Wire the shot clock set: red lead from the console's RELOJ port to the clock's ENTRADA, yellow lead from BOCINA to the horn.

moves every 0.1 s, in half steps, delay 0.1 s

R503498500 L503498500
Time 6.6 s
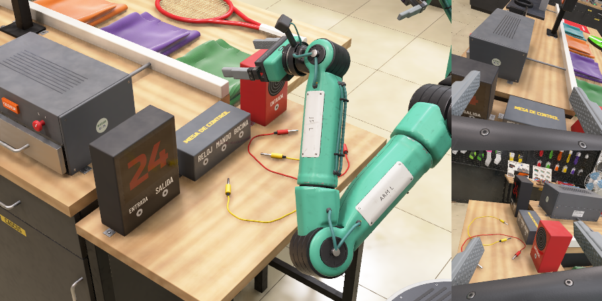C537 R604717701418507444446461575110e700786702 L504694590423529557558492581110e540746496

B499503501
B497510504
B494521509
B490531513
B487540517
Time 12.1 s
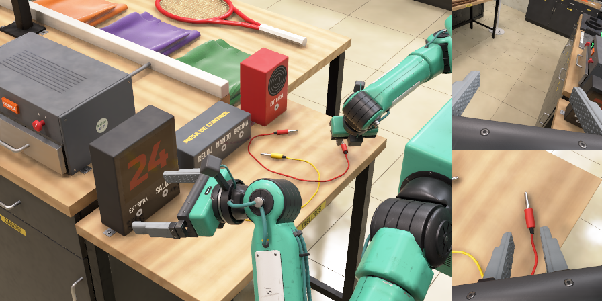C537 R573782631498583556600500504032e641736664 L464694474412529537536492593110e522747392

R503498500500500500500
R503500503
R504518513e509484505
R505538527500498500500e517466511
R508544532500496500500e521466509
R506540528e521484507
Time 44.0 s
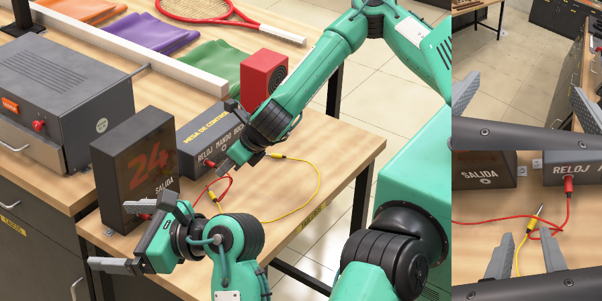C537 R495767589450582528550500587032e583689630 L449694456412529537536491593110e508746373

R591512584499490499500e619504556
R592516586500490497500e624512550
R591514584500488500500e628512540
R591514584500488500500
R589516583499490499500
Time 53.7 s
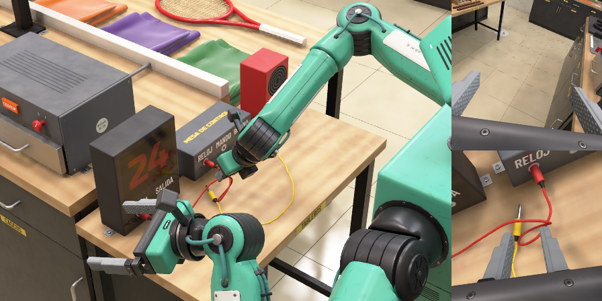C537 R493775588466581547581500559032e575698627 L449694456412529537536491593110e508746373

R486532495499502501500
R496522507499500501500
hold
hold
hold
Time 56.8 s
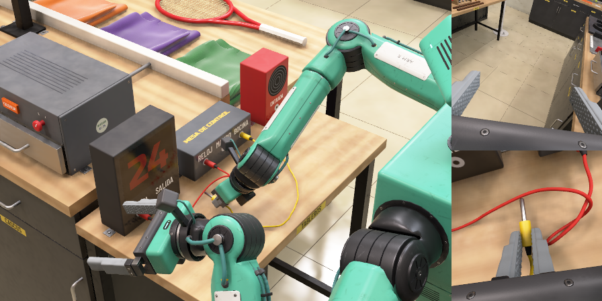C537 R490788581458581540570501572013e570706623 L449694456412529537536491593110e508746373

R520446485
R511466494
Re499484496
hold
R501498501
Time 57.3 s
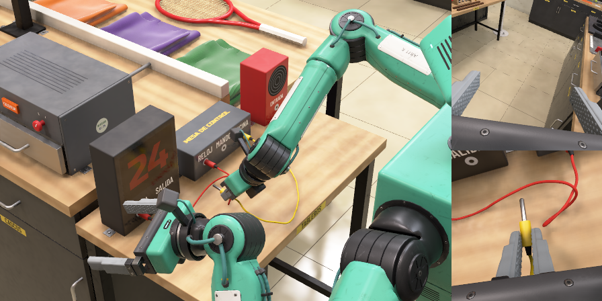C537 R495778576458581540570500572013e570700623 L449694456412529537536492593110e508746373

R504492504
R512470514
R523446528499498499500
R539430549
R551426568
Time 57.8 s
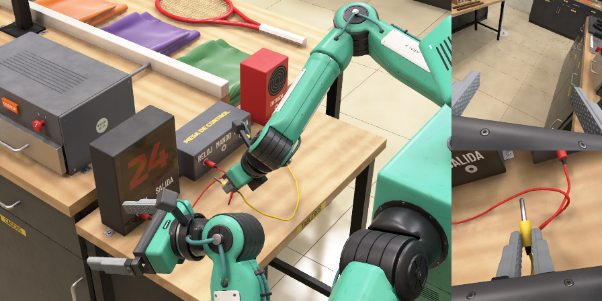C537 R498771581458582540569500572013e578694628 L449694456412529537536491593110e507746373

R560440585500498497500e596462553
R566460593e606476554
R567480598500498500500e610494550
R567494601500496500500e617504546
R569506602e620512540
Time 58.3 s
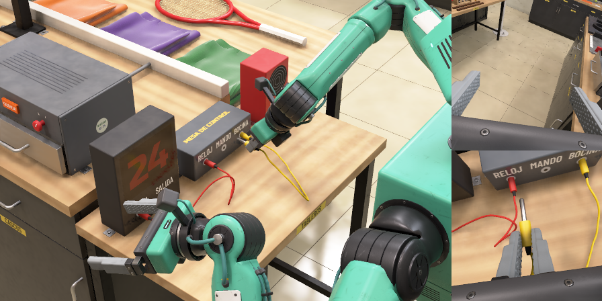C537 R512760601458582539568500573013e601688640 L449694456412529537536492593110e508746373

R567510601500498500500e617518532
R569512602500498500500e616522523
R569512602500496500500e616522515
R567514601e612522508
R566514602501496501500e608524501
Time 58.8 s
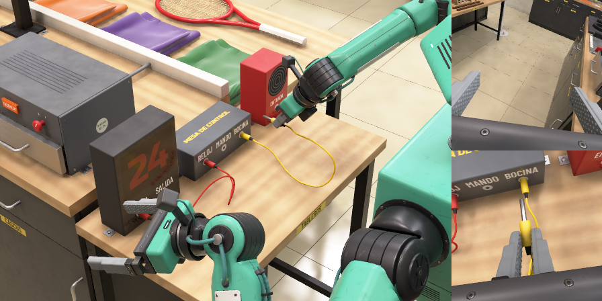C537 R530762629457582537565500576013e634693648 L449694456412529537536492593110e508747373

R564518603e599526495
R557524602500498500500
R536540593500498500500
R514552580
R490544557
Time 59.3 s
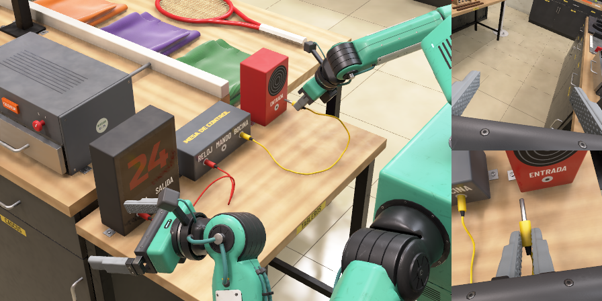C537 R544769656456582536563500577013e657700647 L450694456412529537536492593110e508747373

R474526536e463498506
R479508516e473496505
R492500503e487496502
Re497498500
R503498497500498500500
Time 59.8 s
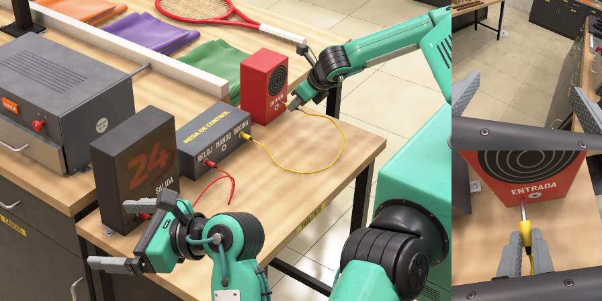C537 R541776665456582536563500577013e653701648 L449694456412529537536492593110e508747373

hold
R501498501
hold
R503500500
R504514507
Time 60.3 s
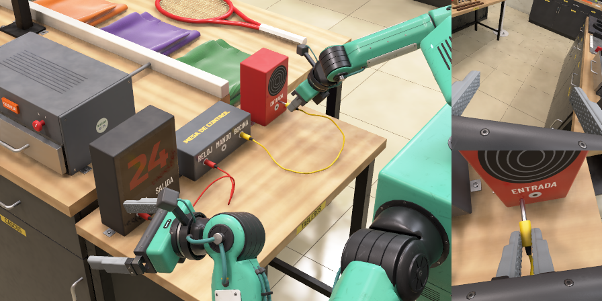C537 R541776665456582536563500578013e653701648 L449694456412529537536492593110e508746373

R507528515
R509536520
R507538521501500501500
R503526517
R497512511
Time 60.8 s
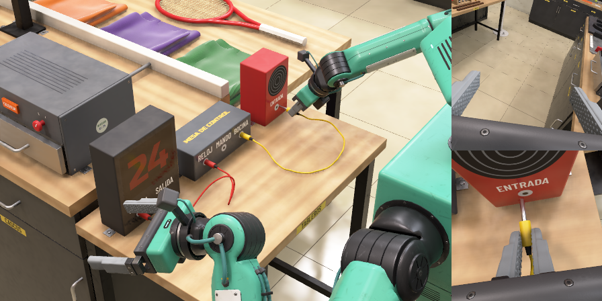C537 R542784669456582536563500578013e653704648 L449694456412529537536492593110e508747373

R493502507
R492500506
R492498509
R492498509
hold
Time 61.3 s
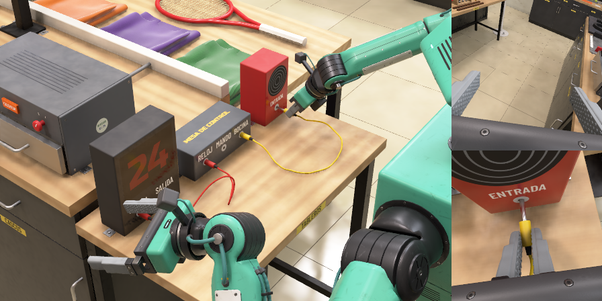C537 R540785672455582536562500578013e650705649 L449694456412529537536492593110e508747373

hold
hold
R494498506
R486498512
R483498514
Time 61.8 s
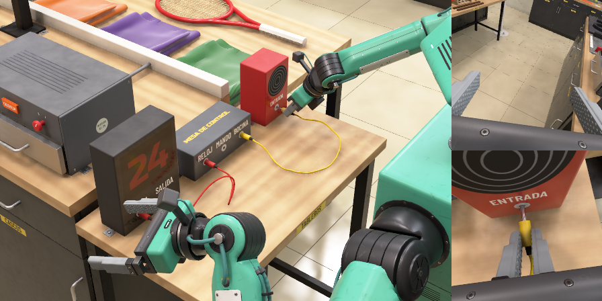C537 R538786673456582536562500578013e648705649 L450694456412529537536492593110e508747373

R479496519e473492502
R479496519
R475496523
R479498519
hold
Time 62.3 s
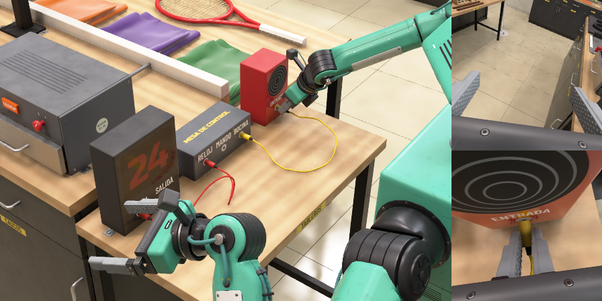C537 R535785676456583535563500578013e644704649 L450694456412529537536492593110e508746373

R497498503
R503498500
R504498499
hold
hold
